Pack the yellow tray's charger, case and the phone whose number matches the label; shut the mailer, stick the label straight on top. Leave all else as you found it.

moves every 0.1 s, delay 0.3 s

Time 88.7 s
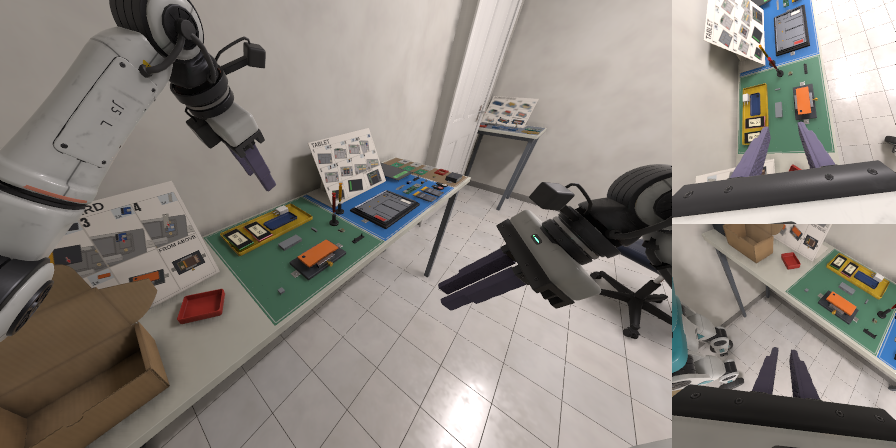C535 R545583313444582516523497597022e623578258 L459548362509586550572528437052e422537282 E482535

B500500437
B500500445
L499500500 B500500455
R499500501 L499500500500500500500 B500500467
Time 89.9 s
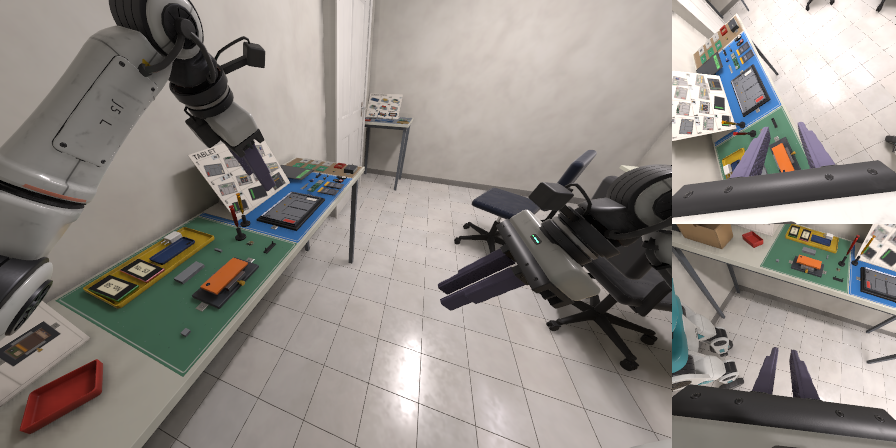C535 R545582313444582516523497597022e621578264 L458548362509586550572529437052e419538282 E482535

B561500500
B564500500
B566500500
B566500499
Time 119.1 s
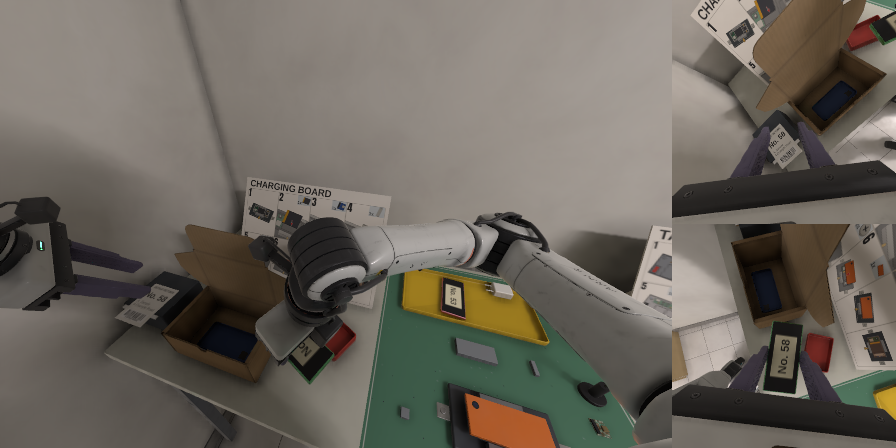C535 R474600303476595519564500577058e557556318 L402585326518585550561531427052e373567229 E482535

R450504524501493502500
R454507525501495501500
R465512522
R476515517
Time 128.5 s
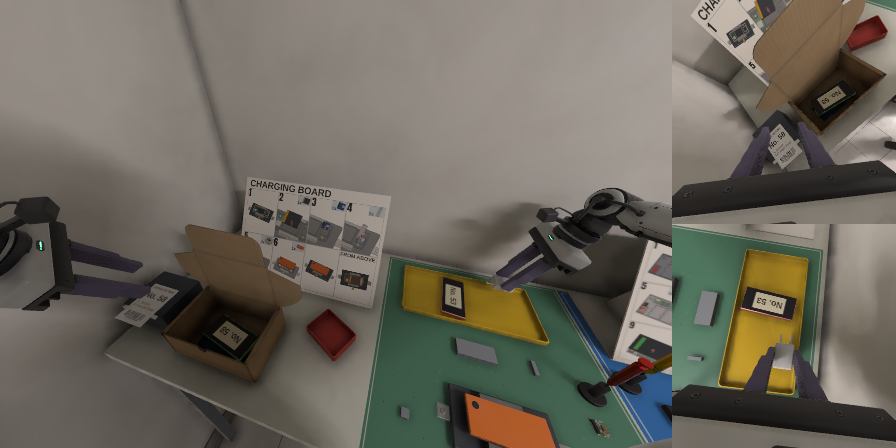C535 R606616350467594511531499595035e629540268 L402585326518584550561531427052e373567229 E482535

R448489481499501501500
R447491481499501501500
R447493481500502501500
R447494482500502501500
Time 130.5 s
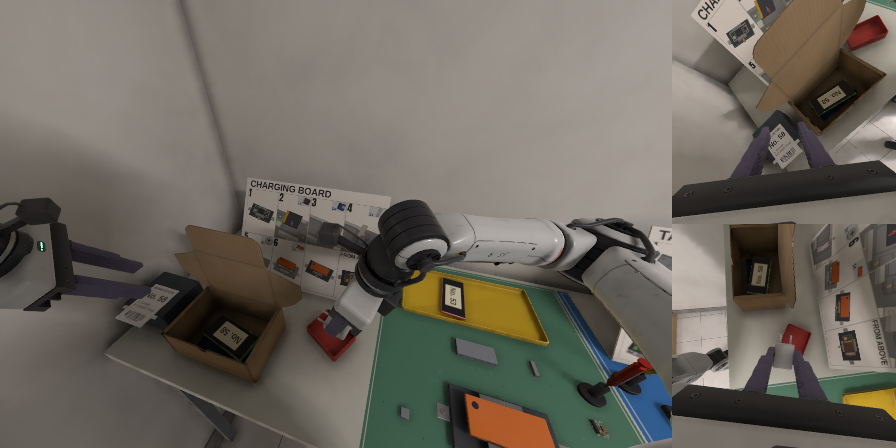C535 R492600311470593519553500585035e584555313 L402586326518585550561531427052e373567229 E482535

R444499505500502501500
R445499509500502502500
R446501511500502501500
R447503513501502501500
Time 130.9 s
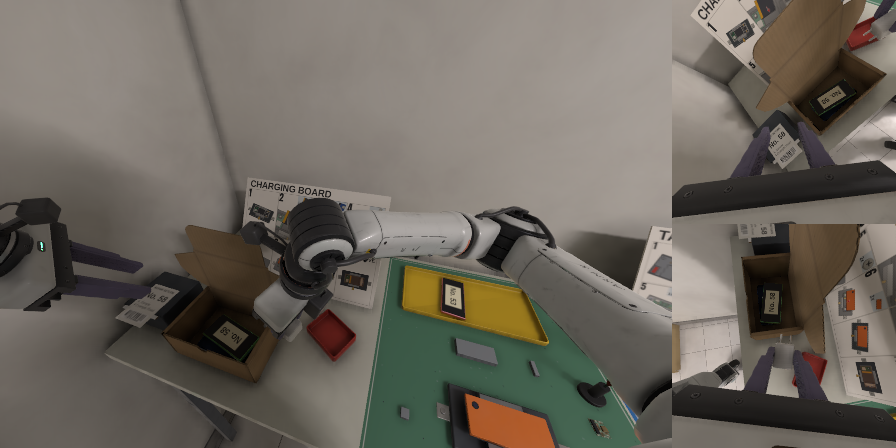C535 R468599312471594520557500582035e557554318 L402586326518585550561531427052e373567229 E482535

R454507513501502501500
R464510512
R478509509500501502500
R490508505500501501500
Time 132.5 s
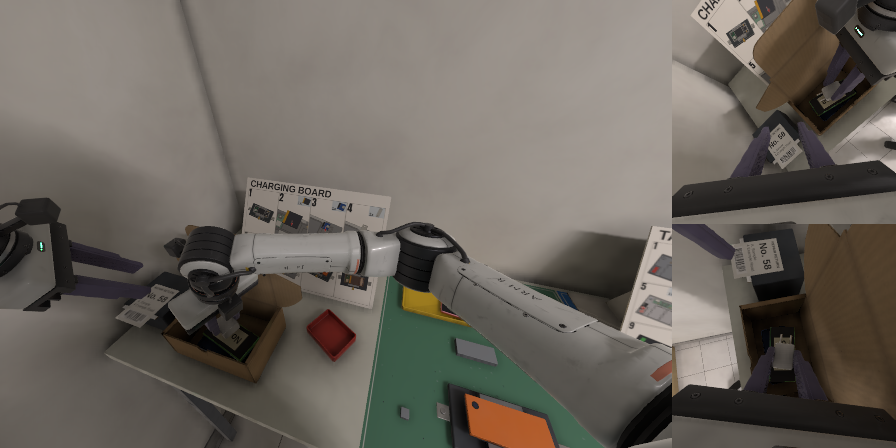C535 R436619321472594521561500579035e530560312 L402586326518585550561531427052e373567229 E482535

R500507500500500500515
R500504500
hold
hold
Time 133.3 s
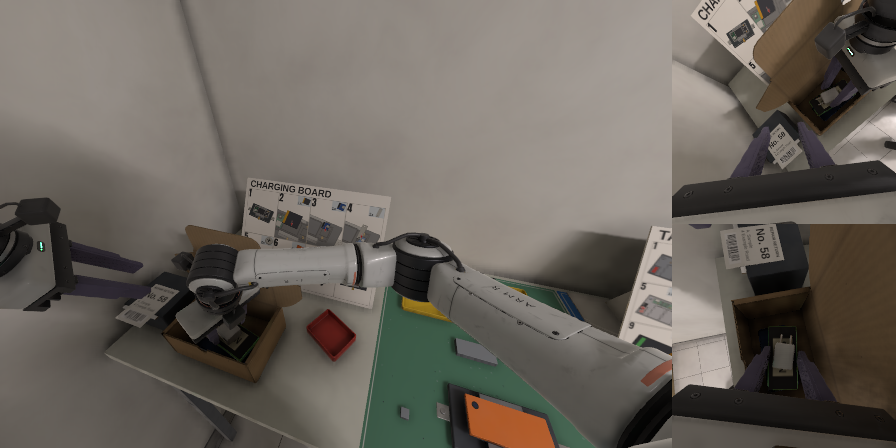C535 R436623322472594522561500579050e530562312 L402586326518584551561531427052e373567229 E482535

R500483499
R502472498
R504462495501499501500
R502452494502495502500
R500446494503492502460
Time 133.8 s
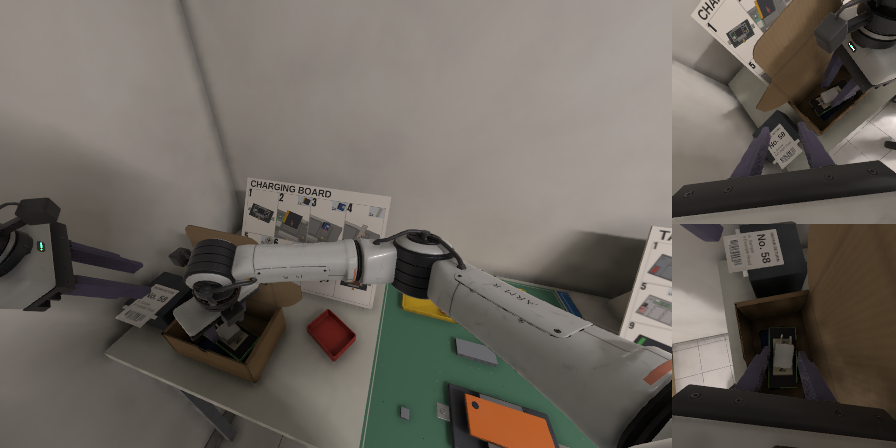C535 R436617321472594522561500579050e530559313 L402586326518584551561531427052e373567229 E482535

R498444493503490503460
R498445493502489503460
R498445495501491502460
R500445498501492502480
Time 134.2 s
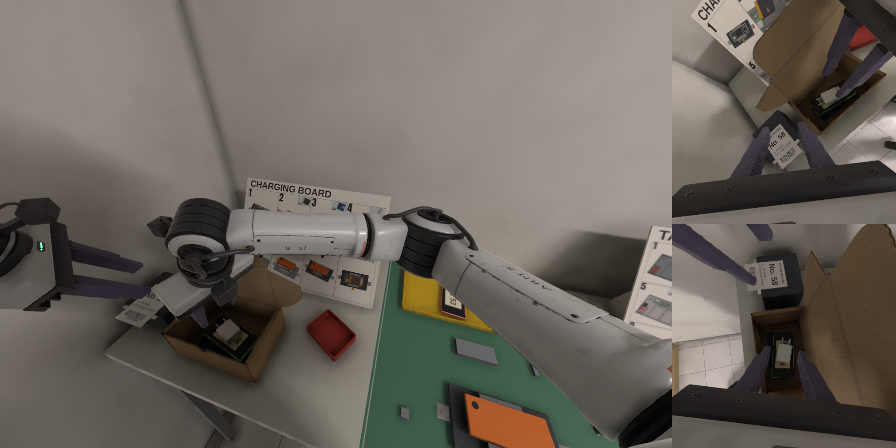C535 R437596319467592522554499584050e532549315 L402586326518584551561531427052e373567229 E482535

R503448506501492502500
R508454518500493502500
R512465531500494502500
R515477539500494502500
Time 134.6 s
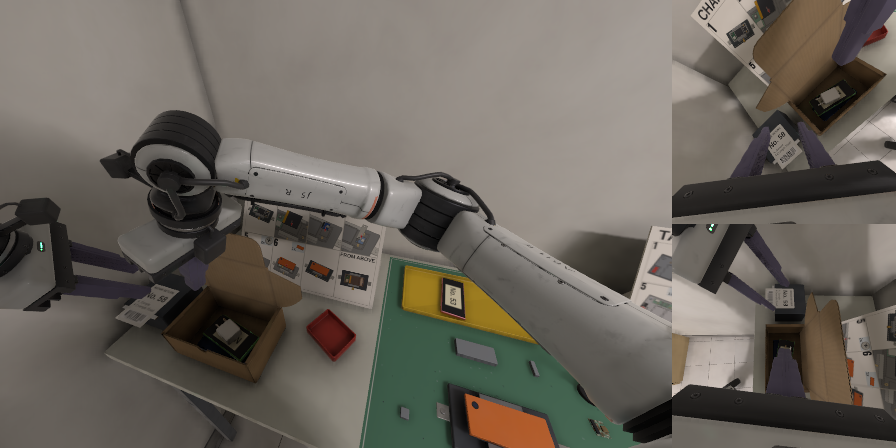C535 R436572317461590519542499591000e533537316 L402586326518584551561531427052e373567229 E482535

R515488538500495502500
R513497532500496501500
R508502520
R503503509
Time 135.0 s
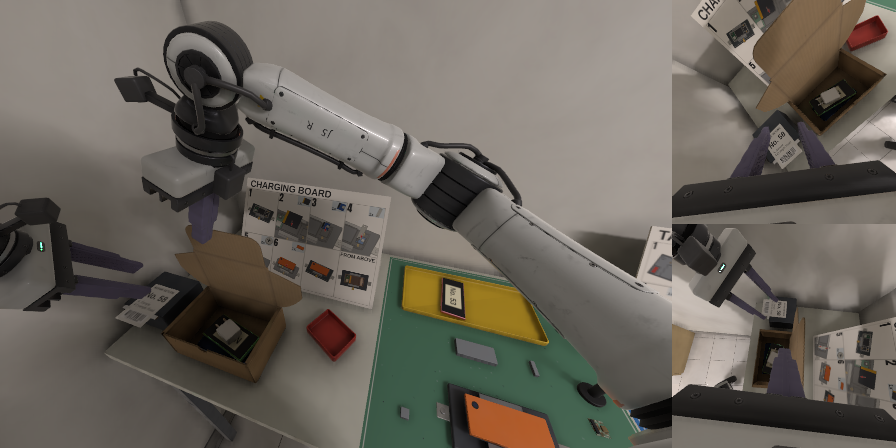C535 R442558331456589515533500594000e539533317 L402586326518584551561531427052e373567229 E482535

R500502502
hold
hold
R499505497500499501500
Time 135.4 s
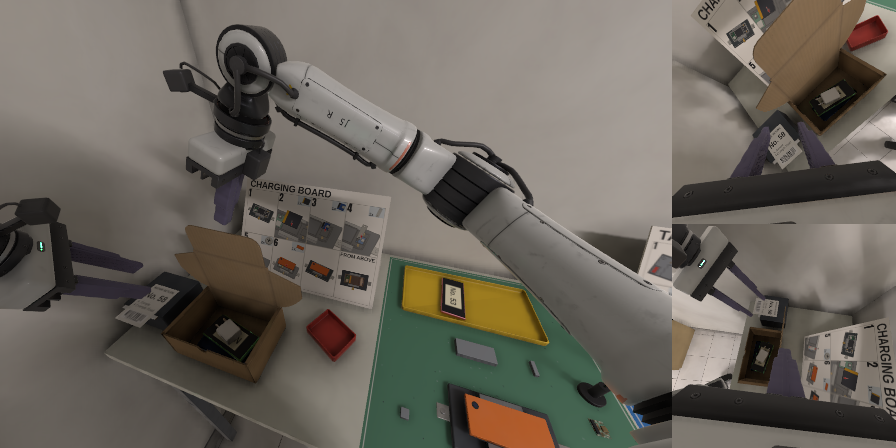C535 R445559338456589514531500595000e541534318 L402586326518584551561531427052e373567229 E482535

R498510494
R498511494
R497509493
R496508490
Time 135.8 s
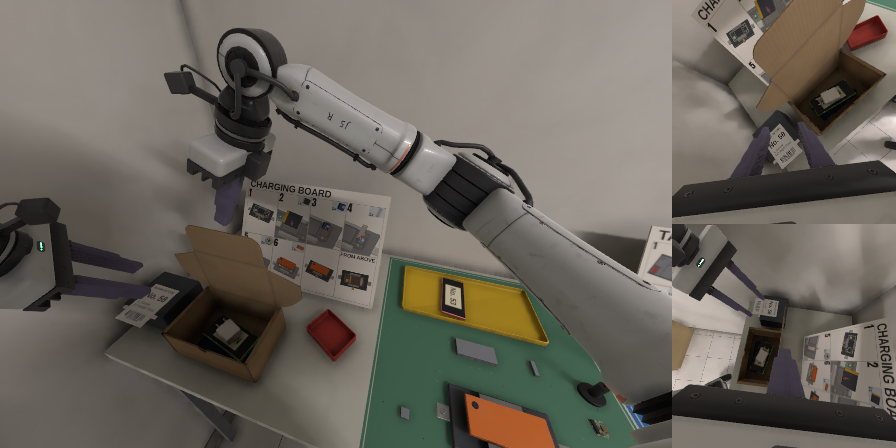C535 R445560337455588514530500595000e541535318 L402586326518584551561531427052e373567229 E482535

R496507486
R495510484500500499500
R495513484
R495517484
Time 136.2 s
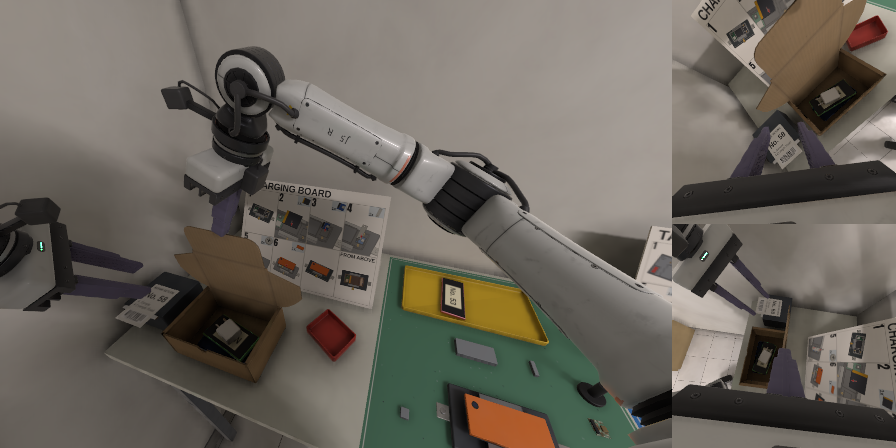C535 R443563334454588514530500595000e541537318 L402585326518584551561531427052e373567229 E482535

R496521486
R496525489
R497527490
R497522491
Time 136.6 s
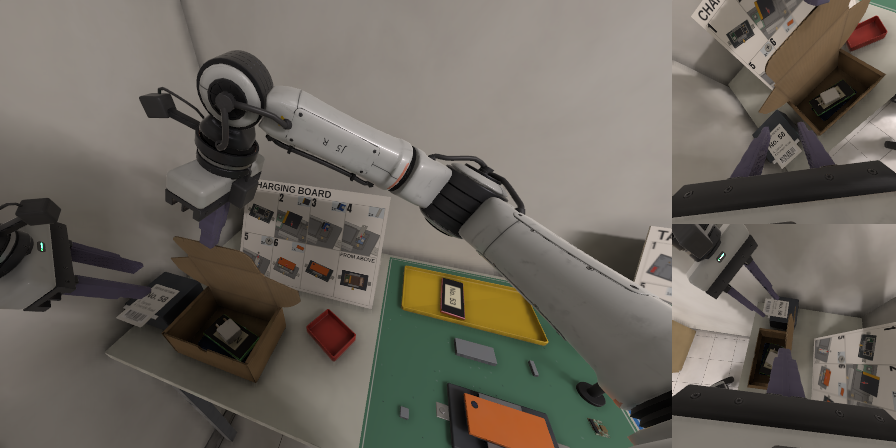C535 R441564326453587515530500595000e540538318 L402586326518584551561531427052e372567230 E482535

R497520492
R498521493
R499522496
R500522499
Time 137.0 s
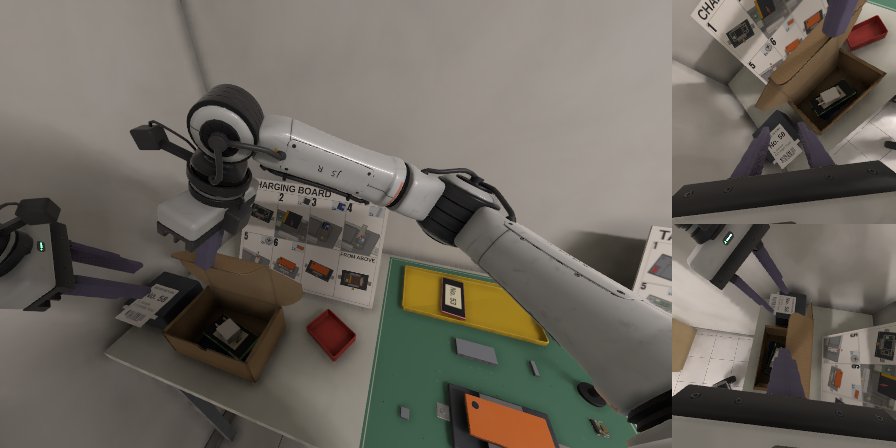C535 R439573321455588514530500595000e539543318 L402586326518584551561531427052e373567229 E482535

R500521501
R501518502
R501515503
R501513504
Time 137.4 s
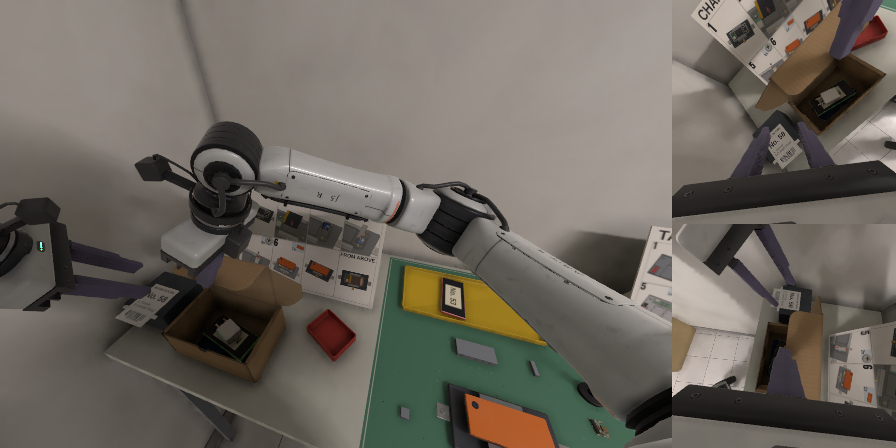C535 R439582319455588514530500595000e540547318 L402586326518584551561531427052e373567229 E482535

R501510503
R499501495
R496492485
R493485478
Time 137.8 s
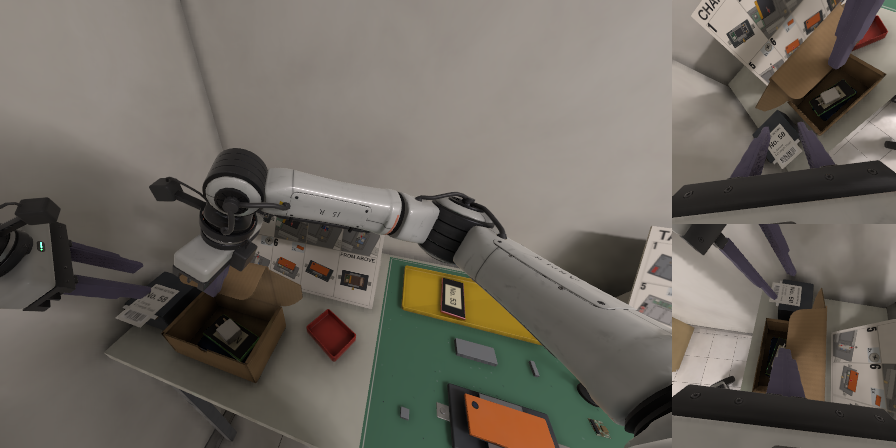C535 R439588321455588514530500595000e541550318 L402586326518584551561531427052e373567229 E482535

R495482476
R505485477
R520492480
R537499487502498499500e526506505
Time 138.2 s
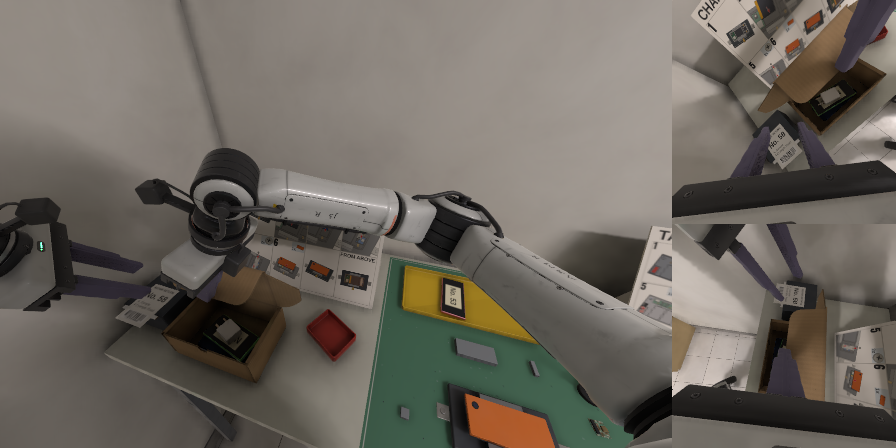C535 R437584314455588514530500595000e537547317 L402586326518584551561531427052e373567229 E482535

R550505494505496498500
R555509500509493496500
R556510504511491494500 L500501502
R554511509512490494500 L499505513501500502500
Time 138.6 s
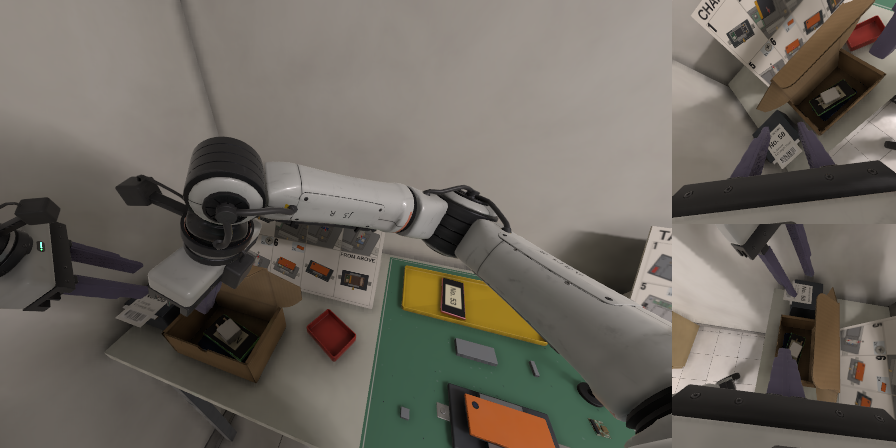C535 R451581306455588517527496596000e548548319 L402585326518584551561531427052e373567229 E482535

R550512515511490494500 L499509526501500503500
R543517525508492495500 L502514536497501503500
R535521533505495497500 L505518540494501503500
R525521533 L508518535494501503500
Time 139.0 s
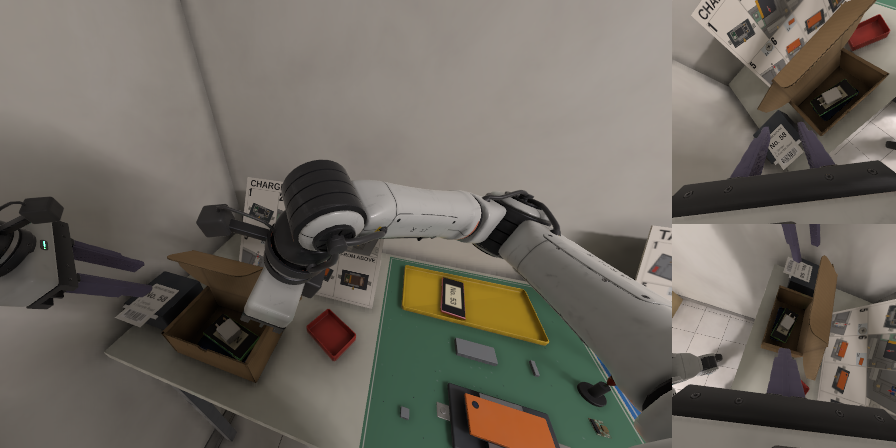C535 R472585309458587525515479597000e569549318 L402587329516584551560532427052e375568234 E482535

R516518528 L508516525
R506512518 L504511513499500501500
R500506509 L501506505
R499502503
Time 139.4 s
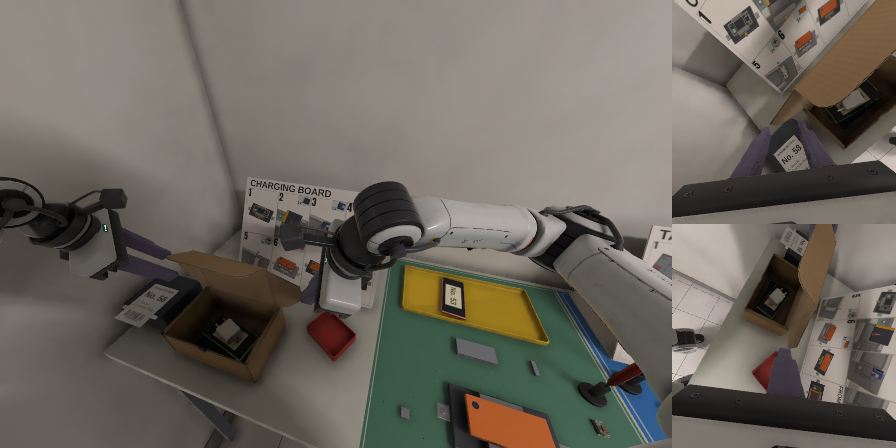C535 R485593322460587528508473596000e585553313 L404594344514589544558529424052e382566249 E482535

hold
hold
R496500500 L501501497502499499500
R491500500501499500500 L503502493503498498500
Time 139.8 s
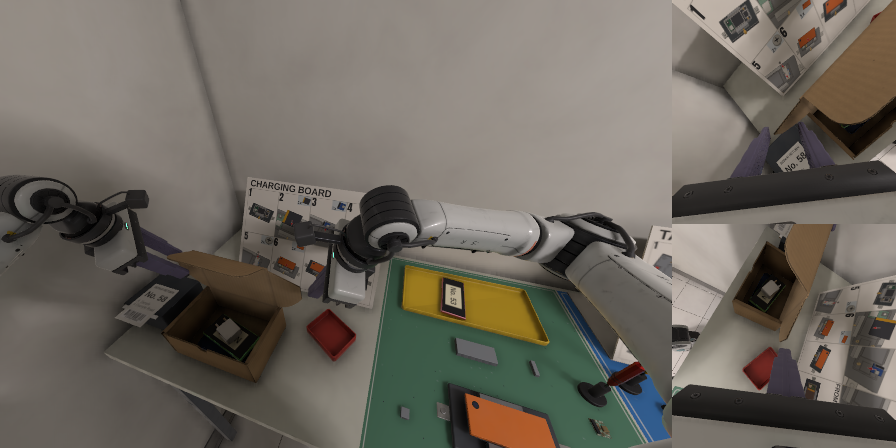C535 R486596326460587528508473596000e586554313 L405596347514589544558529424052e384567250 E482535

R490500498 L504503490503497497500
R491500495500500500500 L504502489502495496500
R493500491 L504502488501491494500
R492500488 L505501488500489492500
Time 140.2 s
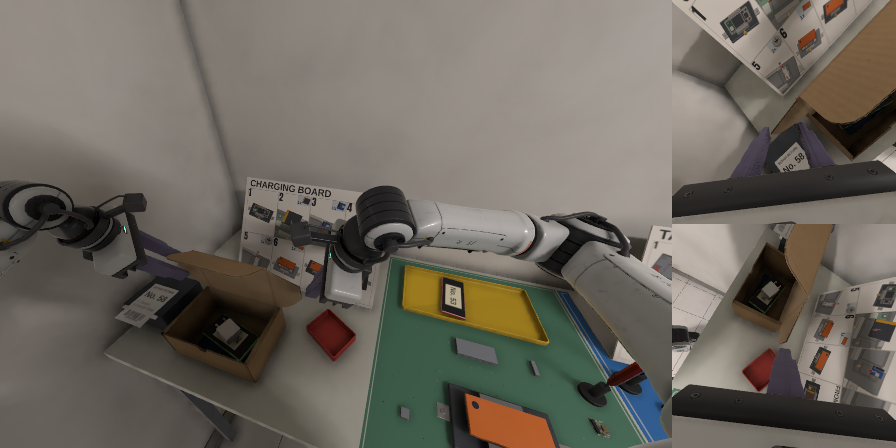C535 R484596325460587528507472596000e583554314 L406597345514587547560530426052e382569246 E482535

R491500487 L506501487500489491500
R489500488 L507501488500489491500
R488499489 L509501488500489492500
R487499490 L510501489500489492500
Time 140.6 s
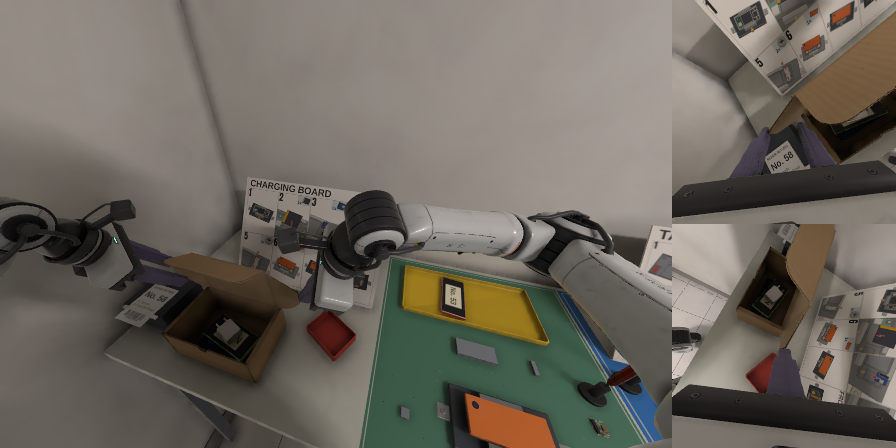C535 R481596321461587528507472596000e579554315 L406597340515585551573525436053e379572239 E482535

R487500491 L510502489499490491500
R486500493 L510501490499490491500e502510491
R486500494 L511501491500490491500
R485500495 L513501491500490492500
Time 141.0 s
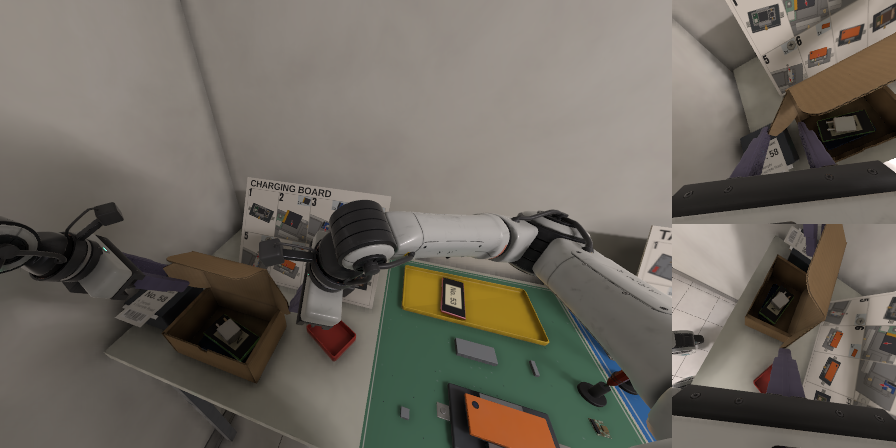C535 R476596316460587528507472596000e573555317 L409597335516582554585516451052e378575234 E482535

R485500496 L513500492500490492500
R485500498 L512500494500491492465
R485502500 L508500496500495495500
R485503502
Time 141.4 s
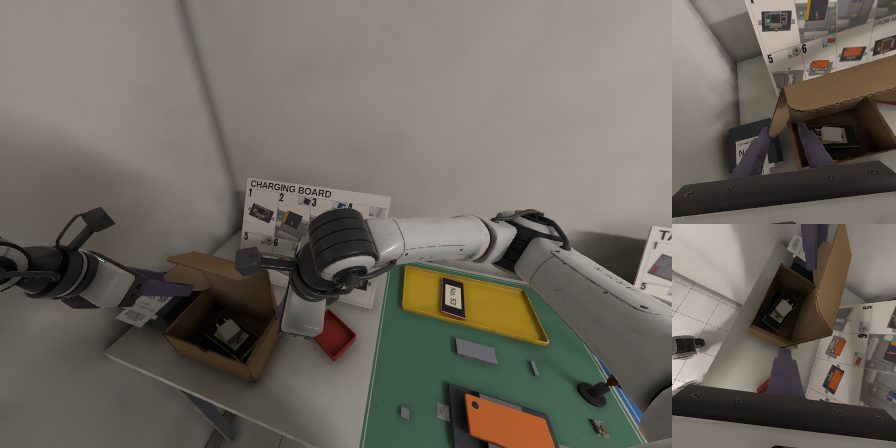C535 R470596314460587528507472596000e566555318 L414597331517580557593505465052e379579230 E482535

R485502503
R487501503
R492500502
R497500501
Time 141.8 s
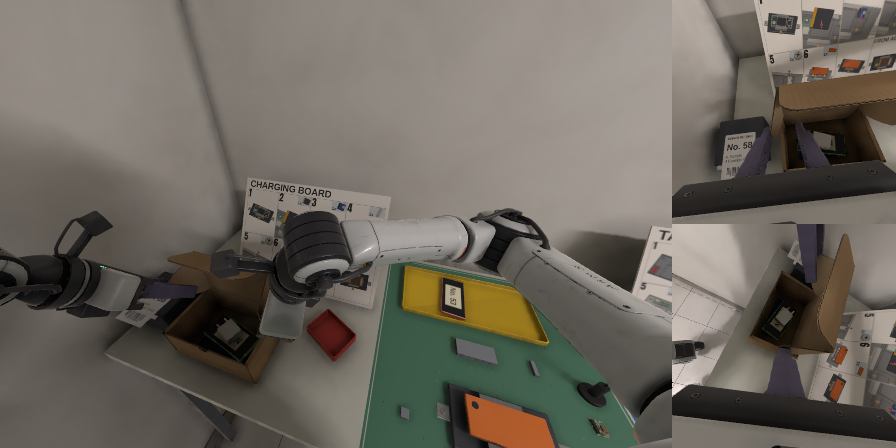C535 R464597314460587528507472596000e559556318 L416597330518579558596500471022e379580229 E482535

hold
L500500500500500500483
hold
hold
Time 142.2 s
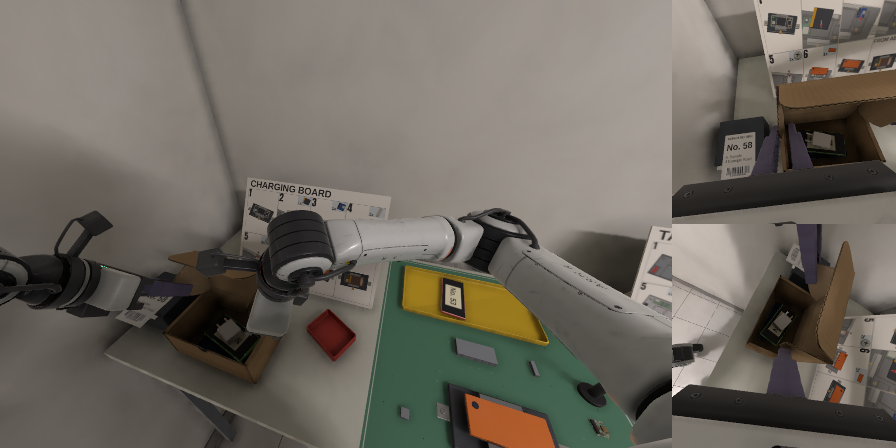C535 R461597315460587528507472596000e558556318 L416597330518579558596500471017e379580229 E482535

hold
L500500500501500500500
R499502498 L500501499503500499500
R499503497 L499503497506500498500
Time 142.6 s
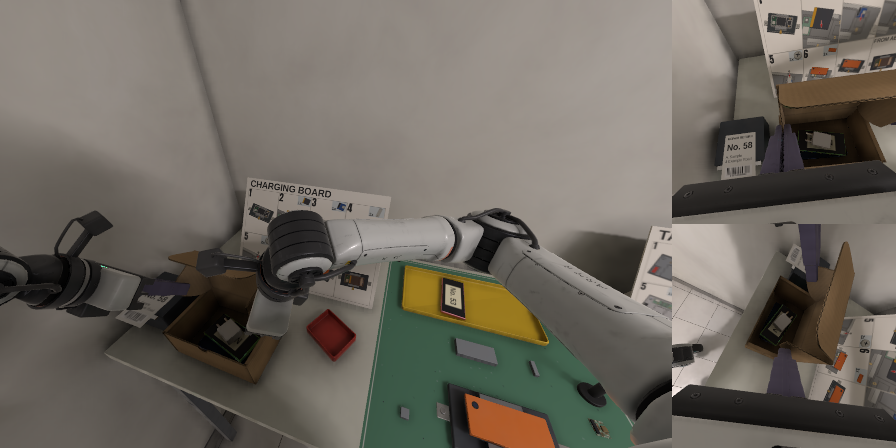C535 R461597315460587528507472596000e558556318 L416597330518579558596500471002e379580230 E482535

R498505494 L499505495509500497500
R497506493 L499506494511500496500
R497507492 L498508494513500496500
R498509492 L498510493515500495500
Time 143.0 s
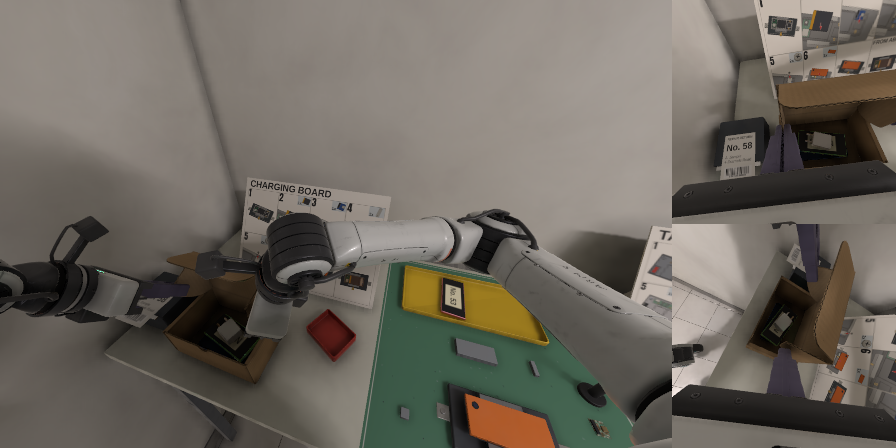C535 R461598314460587528507472596000e557556318 L416598329519575563596500471002e378582222 E482535

R498510493 L498511493515500495500
R498510494 L499511493514501496500
R498511494 L500511495514501496500
R497511494 L500512495515500496500
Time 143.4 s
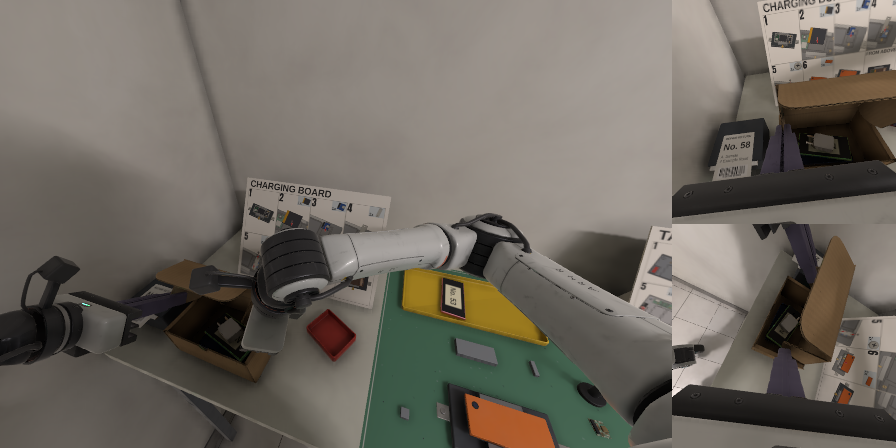C535 R460602310460587528507472596000e555558318 L415601326524558578596499471002e379586203 E482535

R498511495 L500511496514500496500
R500508496 L499510497512500497500
R506502496 L499506499507500498500
R513493498 L499503499502500500500
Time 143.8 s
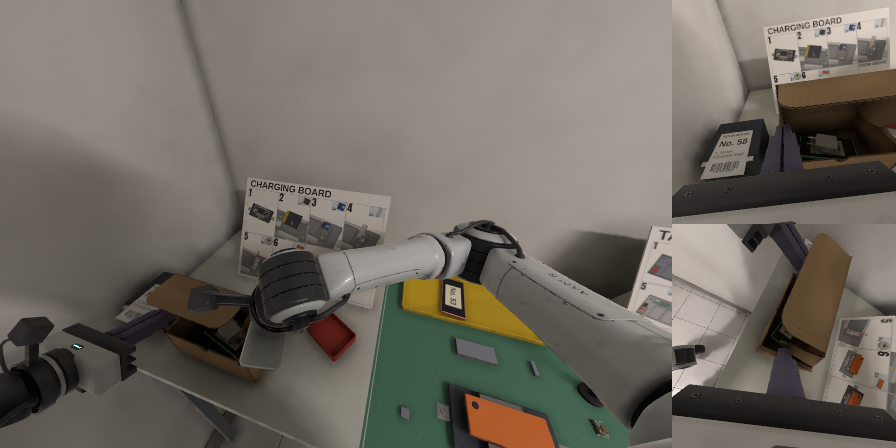C535 R459606308460587529507472596000e554561317 L415606324527537589596499471002e382588189 E482535

R516482508498501500500
R514475521497502500500
R508476533494504501500
R499480540491507501500
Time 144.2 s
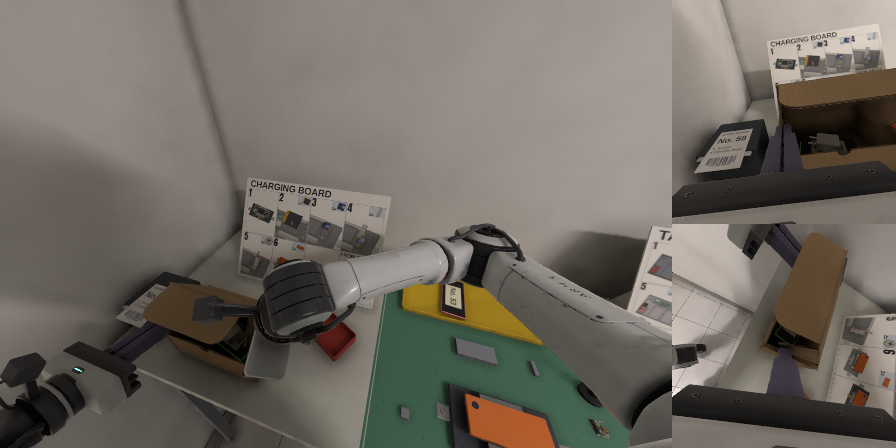C535 R463605307460587528507472596000e558560317 L414608323528529592596500471002e382587187 E482535

R483488540488509501500
R468496536487510502500
R459502530489509502500
R456506524493508501500
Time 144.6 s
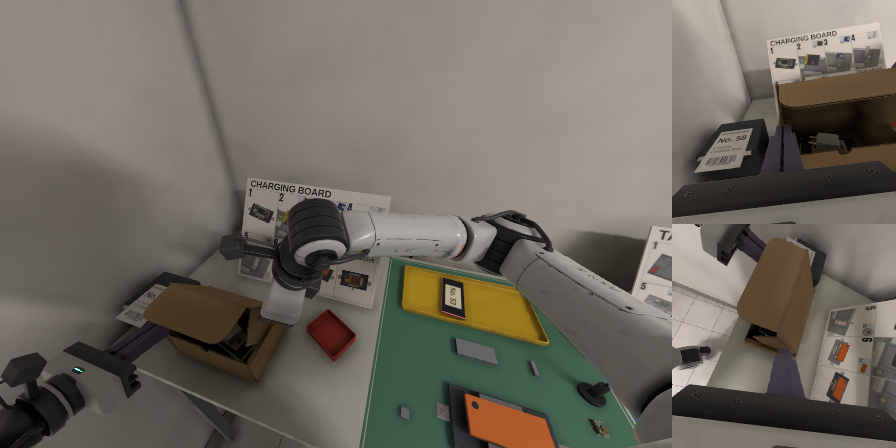C535 R464596322461589522516483597000e560555318 L414608323528529591596500471002e382587187 E482535

R460508515496505501500
R469508508498503501500
R482506503
R491503501
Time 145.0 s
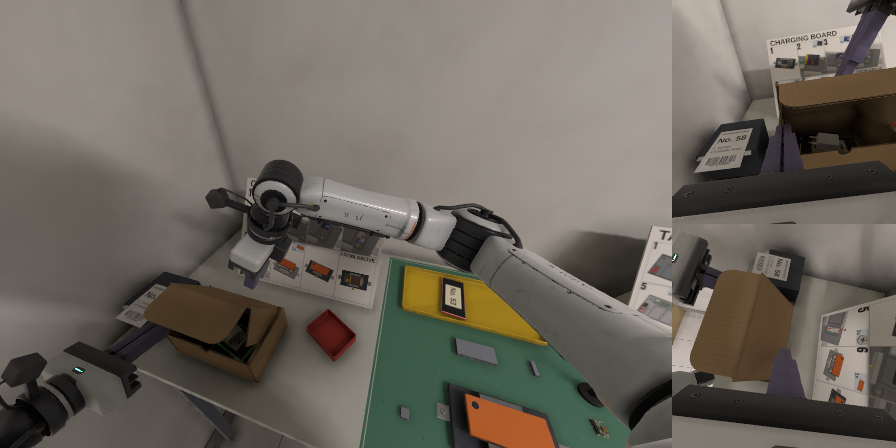C535 R447597334462591512528499596000e543554317 L414608323528529591596500471002e382587187 E482535

R497502500
hold
hold
hold
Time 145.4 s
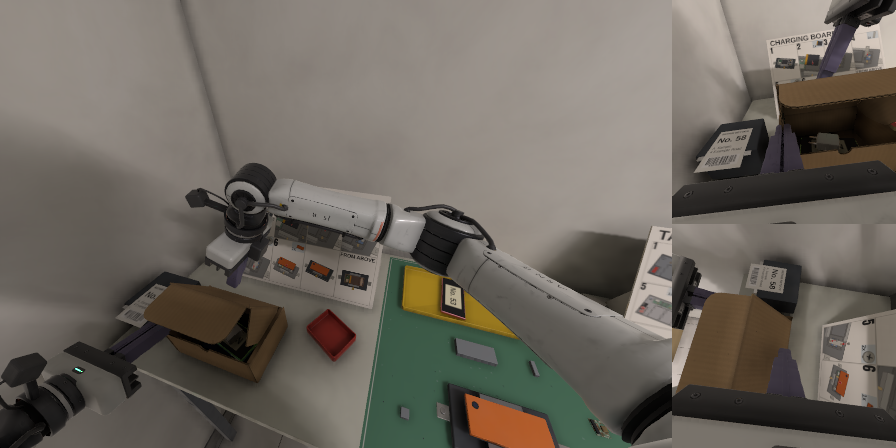C535 R440599335461591512529500596000e538555316 L414608323528529591596500471002e382587187 E482535

R501503495500501500500
R501505491 L500500500500500500524
R501505493500501500500
R500503496
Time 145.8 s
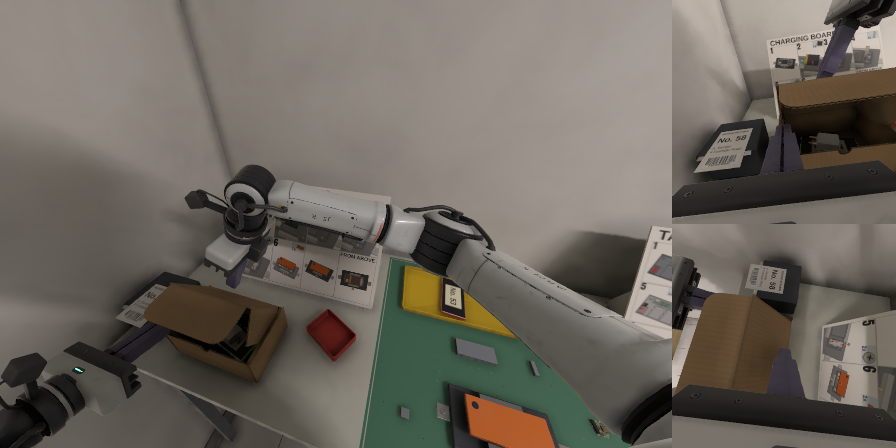C535 R440600334461591512530500595000e539555316 L414608323528529591596500471002e382587187 E482535

R499502498
R499503497 L500499499
L497497490
L493494481
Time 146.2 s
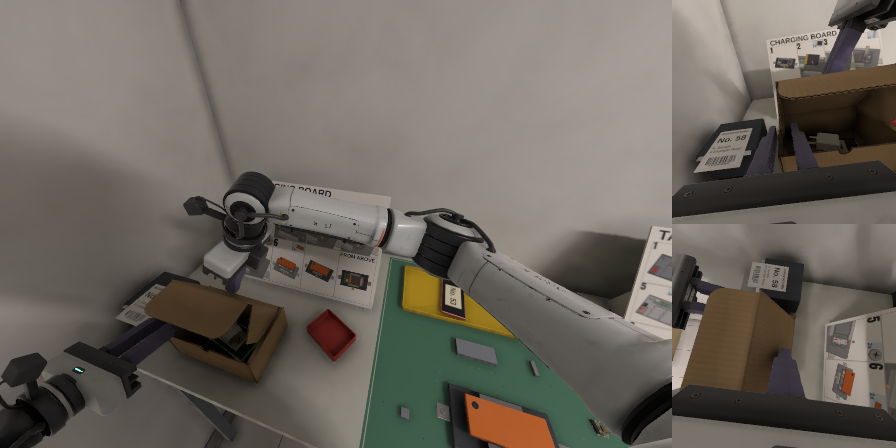C535 R440601332461591513531500595000e539556316 L414608323528529591596500471026e382587187 E482535

L491492477499498501500
L491492478496496503500
L489494484490492507500e516516488
L484493492485486511474e519529507
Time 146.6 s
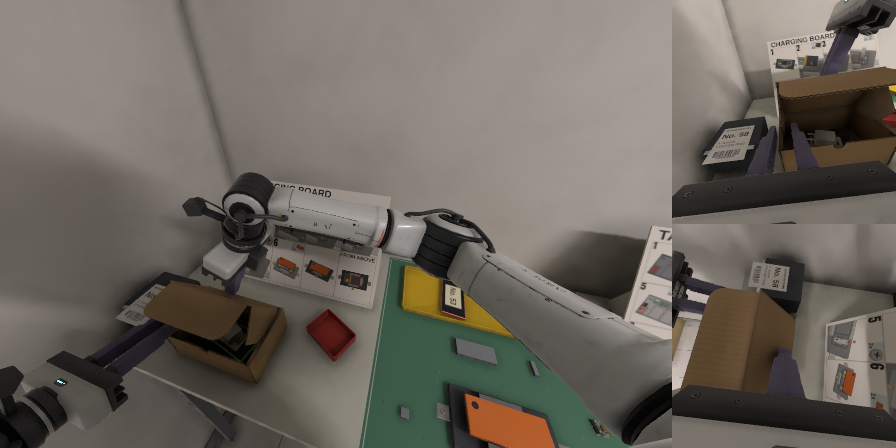C535 R440601332461591513531500595000e539556316 L412606316527530592596500472026e380581181 E482535

L478485496482482512500e507525530
L477477497481482510500e489508549
L482471500483488506500e480495558
L488467504484495503500e479485561
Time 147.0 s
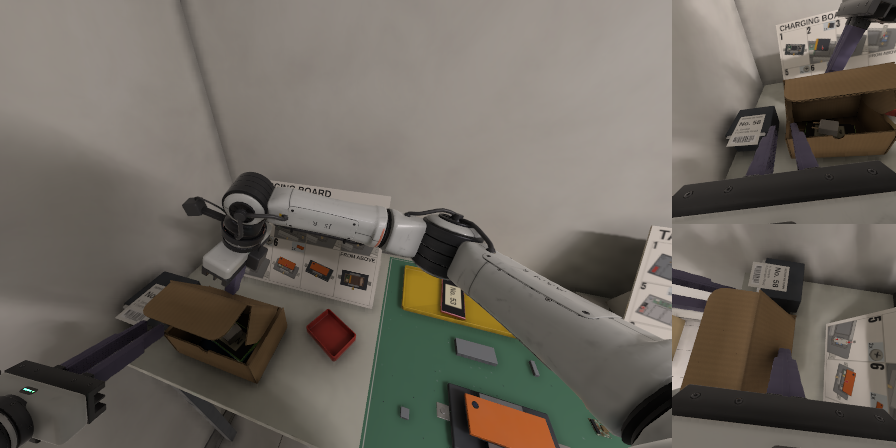C535 R440601332461591513531500595000e539556316 L406602311506550587599509488025e386589183 E482535

L500469503487502499500e483481552
L515474501490509496500e489484538
L532482496494513494500
L546489491496513493500
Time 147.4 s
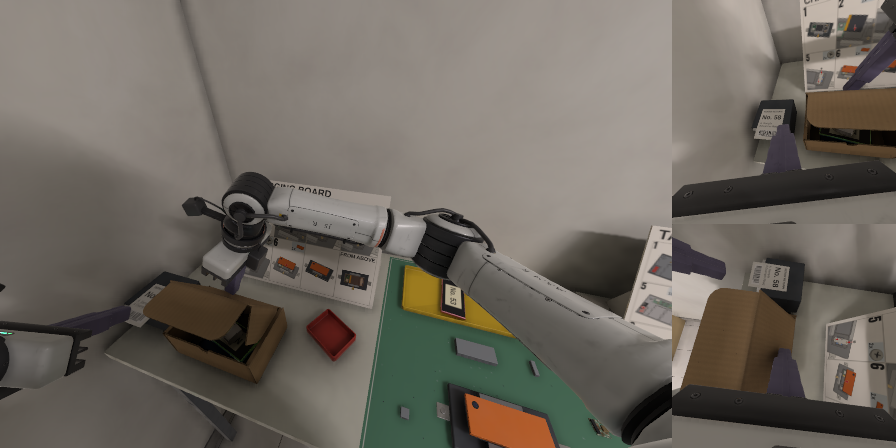C535 R440601332461591513531500595000e539556316 L401588312495568573599513495000e378585206 E482535

L552496486497512494500
L550501485498510496500
L541504487498507497500
L529506491498504498500
